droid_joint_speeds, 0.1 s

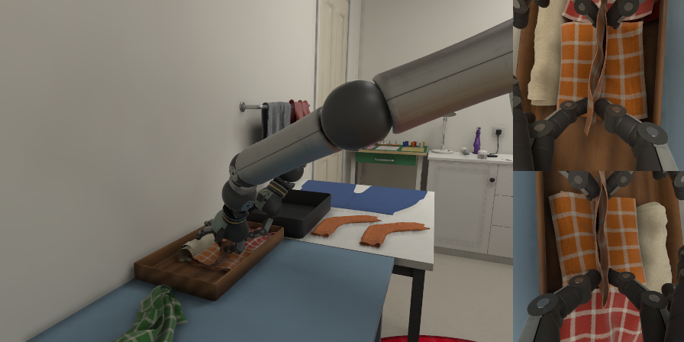R joints 72 12 -105 48 -26 4 123, 749 -3 68, 42 46 -79, 88 0 47, 0, tips 0 -6 145, 23 86 142, 0 11 148, -23 78 145. L joints 68 23 -95 52 -30 4 111, 753 101 68, 43 -45 -78, -88 -1 -48, 0, tips 0 4 144, 23 -87 141, 0 -12 147, -23 -78 145. Torso joints 817. Camera 283 869 448, 43 -88 -19, -90 -44 0

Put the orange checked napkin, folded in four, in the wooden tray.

[0.00, -0.01, 0.00, -0.01, 0.00, 0.00, 0.00, 1.00, 0.000, 0.000, 0.000, 0.000, 0.000, 0.000, 0.000, 0.000, 0.000, 0.000, 0.000, 0.000, 0.00, 0.00, 0.00, -0.01, 0.00, 0.01, 0.00, 1.00, 0.000, 0.000, 0.000, 0.000, 0.000, 0.000, 0.000, 0.000, 0.000, 0.000, 0.000, 0.000, 0.000]
